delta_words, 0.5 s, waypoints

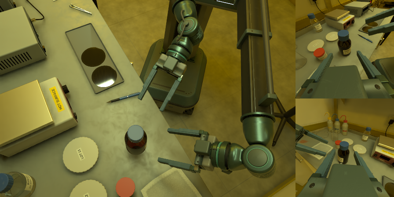R 33 572 273, -47 35 -81, -86 1 51, 61. L 79 618 156, -79 54 28, 34 0 94, 80. Camera 743, 3 90 44, 100 -4 0

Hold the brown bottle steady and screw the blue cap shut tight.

done
